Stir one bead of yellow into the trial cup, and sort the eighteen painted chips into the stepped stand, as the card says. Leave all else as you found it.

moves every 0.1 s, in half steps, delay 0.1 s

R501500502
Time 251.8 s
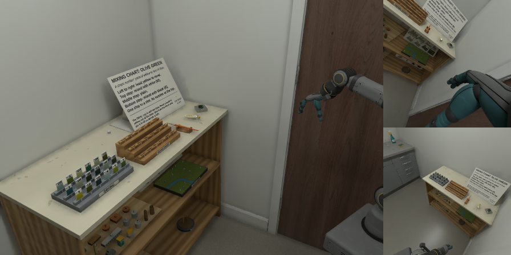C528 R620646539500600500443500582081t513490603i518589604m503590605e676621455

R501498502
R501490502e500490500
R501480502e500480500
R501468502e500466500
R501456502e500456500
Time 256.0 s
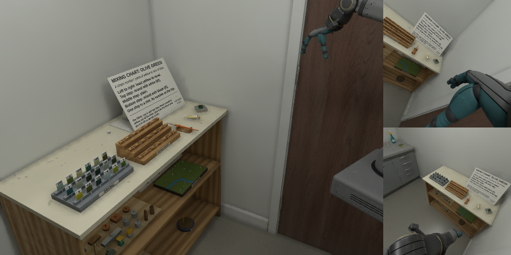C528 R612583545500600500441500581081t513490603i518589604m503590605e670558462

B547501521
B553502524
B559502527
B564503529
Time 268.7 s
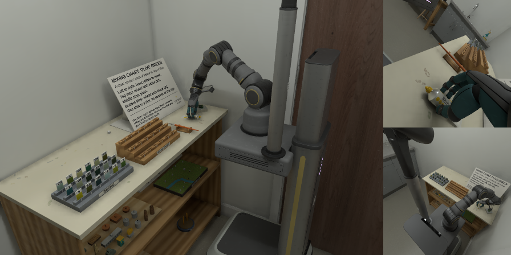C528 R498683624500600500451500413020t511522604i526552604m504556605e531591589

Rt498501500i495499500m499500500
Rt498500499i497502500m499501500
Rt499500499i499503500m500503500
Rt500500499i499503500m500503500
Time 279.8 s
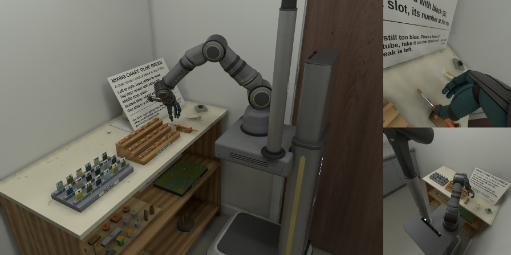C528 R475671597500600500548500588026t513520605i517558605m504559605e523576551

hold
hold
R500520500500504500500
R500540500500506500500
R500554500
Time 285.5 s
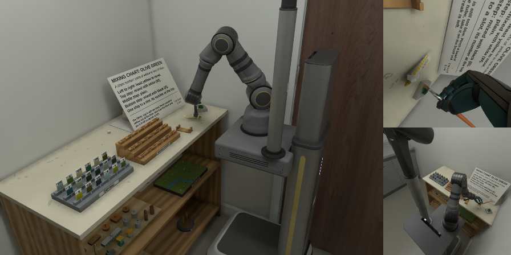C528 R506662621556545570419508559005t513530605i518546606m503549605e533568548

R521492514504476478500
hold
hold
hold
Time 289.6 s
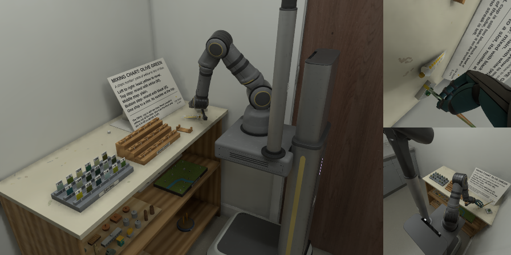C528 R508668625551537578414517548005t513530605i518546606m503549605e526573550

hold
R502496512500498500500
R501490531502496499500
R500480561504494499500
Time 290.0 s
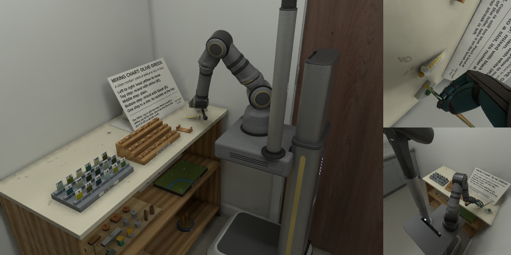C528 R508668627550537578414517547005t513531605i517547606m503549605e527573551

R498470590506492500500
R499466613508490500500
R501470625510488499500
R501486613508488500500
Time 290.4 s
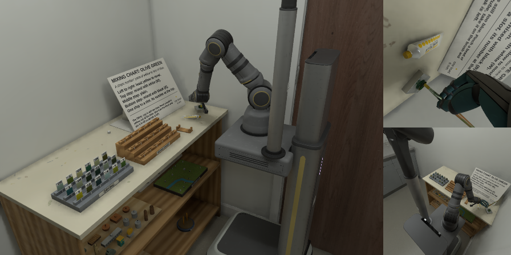C528 R508663642546533582411515544005t513531605i517547606m503549605e527574557

R502508587
R500520554
hold
hold
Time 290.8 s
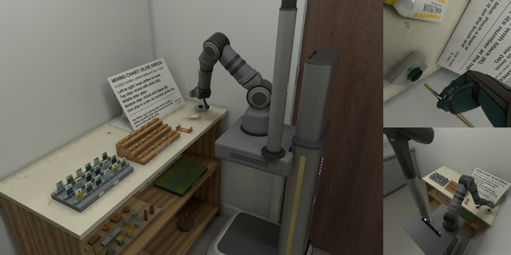C528 R508664654544531584410515541005t513531605i517547606m503549605e524578563

hold
hold
R499516496
R500532492
R500542492
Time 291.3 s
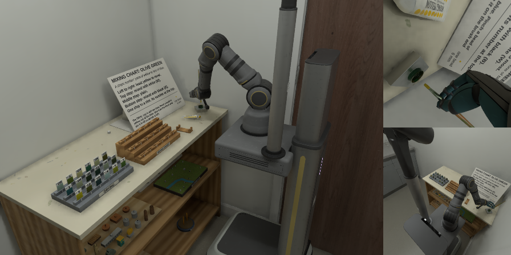C528 R508666654543531584410514541005t513531605i517547606m503549605e523579564

R499542496
R501532498
R504520501
R505508503
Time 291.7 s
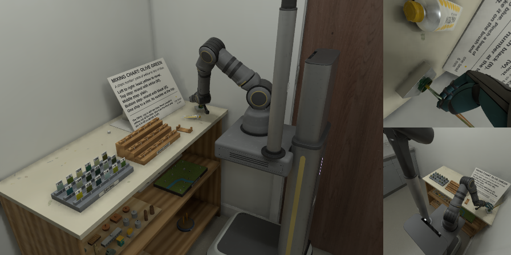C528 R508672653543531584410514541005t513531605i517547606m503549605e520583565

R502502506
R494500506
R489498504
R489498497
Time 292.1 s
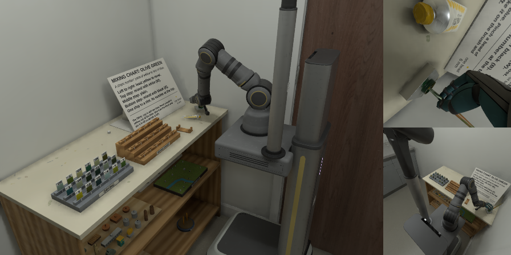C528 R508673654543531584410514541005t513531605i517547606m503549605e519584565

R493498492
R501500489
R510500491
R516500497
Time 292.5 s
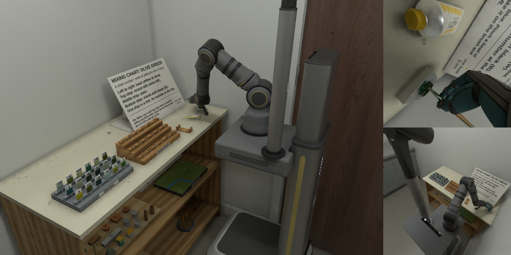C528 R507673652543531584410514541005t513531605i517547606m503549605e519584564

R516500505
R510500514
R500500515
R491500511
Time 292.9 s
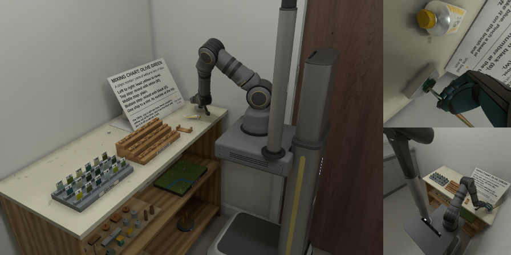C528 R509673653543531585410514541005t513531605i517547606m503549605e520584565

R484498503
R484498495
R490498488
R500500487
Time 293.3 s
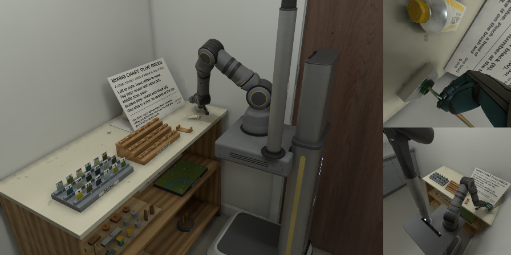C528 R507672653543531584410514541005t513531605i517547606m503549605e519584565

R510500491
R516500499t501509497
R517500507
R510500514
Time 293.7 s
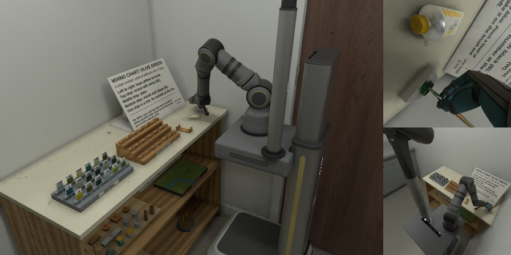C528 R508673652543531585410514541004t513531605i517547606m503549605e520583565

R500500515
R490500509
R484498503
R486498494
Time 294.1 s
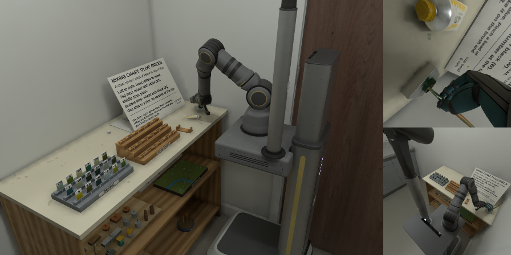C528 R508673654543531584410514541004t513531605i517547606m503549605e519584565

R490498488
R500500487
R510500491
R516500499
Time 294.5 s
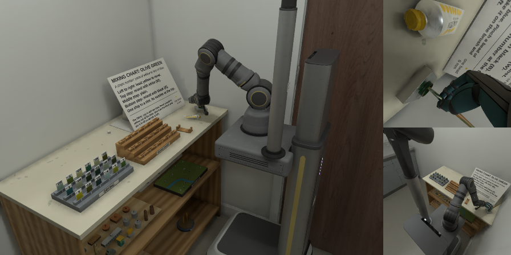C528 R507672652543531584410514541004t513531605i517547606m503549605e519584564

R517500507
R510500512
R500500515
R490500509
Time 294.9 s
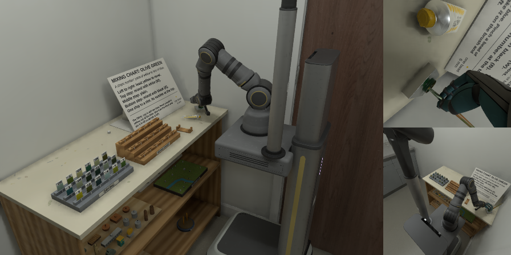C528 R509672653543531585410514541004t513531605i517547606m503549605e520584565

R485500505
R484500495
R488498489
R500498487
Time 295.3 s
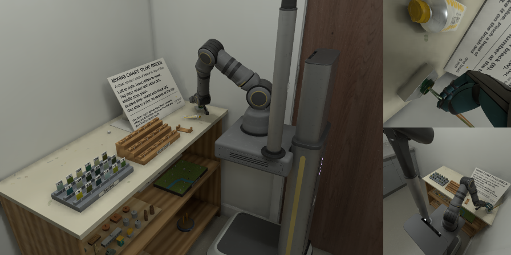C528 R507673653543531584410514541004t513531605i517547606m503549605e519584564

R510498491
R516500499
R518500505
R510500512
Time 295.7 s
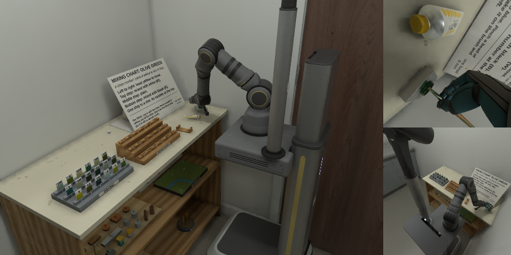C528 R508672652543531584410514541004t513531605i517547606m503549605e520583564

R500500515
R489500512
R485500505
R486500494
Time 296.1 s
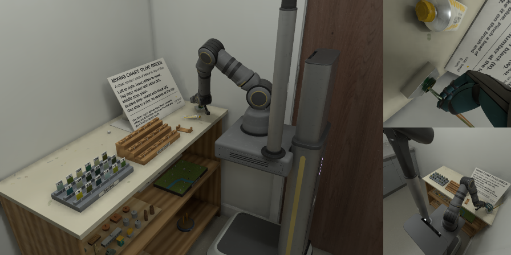C528 R508672654543531584410514541004t513531605i517547606m503549605e519584565

R490500488
R500500487
R510498491e507492502
R516500497
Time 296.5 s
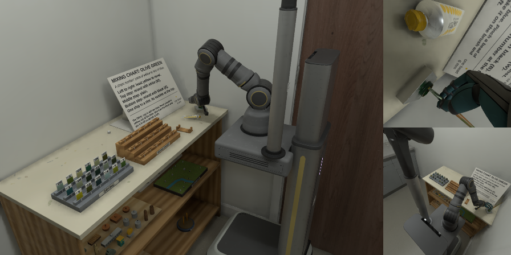C528 R507673652543531584410514541004t513531605i517547606m503549605e519584564

R518500505
R510500512t500508497
R500500515
R491500511
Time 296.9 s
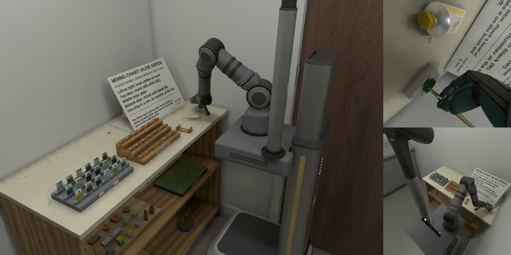C528 R509672653543531585410514541004t512531605i517547606m503549605e520583566

R485500505
R484498496
R488498489
R500498487
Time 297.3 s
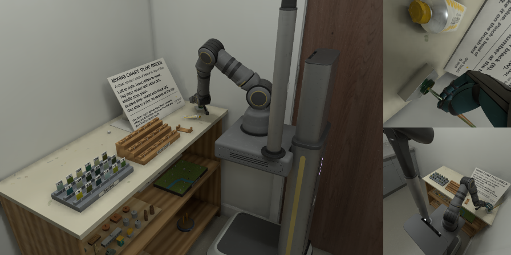C528 R507673654543531584410515541005t512531604i517546606m503549605e520584565

R509500489
R511500495
R508500498
hold
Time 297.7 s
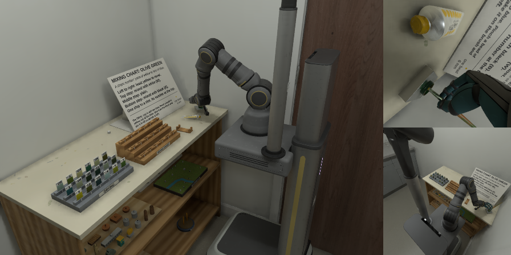C528 R508672652543531585410514541005t512531604i517546606m503549605e520583564

hold
hold
R506500505
R509502510
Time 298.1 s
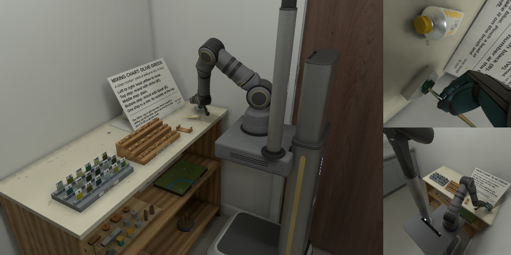C528 R508672652543531584410514541005t512531604i517546606m503549605e520583564

R508502514
R500500515
R491500511
R482498503
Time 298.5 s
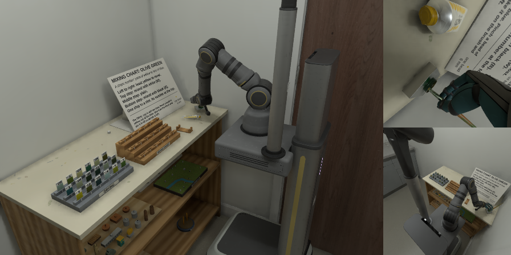C528 R509673653543531584410514541005t512531604i517546606m503549605e520584566

R484498495
R488498489
R500500487
R512500490t502509498
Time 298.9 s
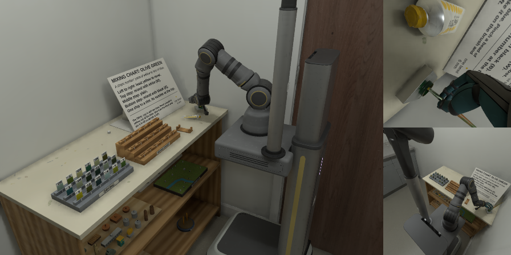C528 R507672653543531584410514541005t512531604i517546606m503549605e519584564

R516500497
R516500505
R510500514
R500500515
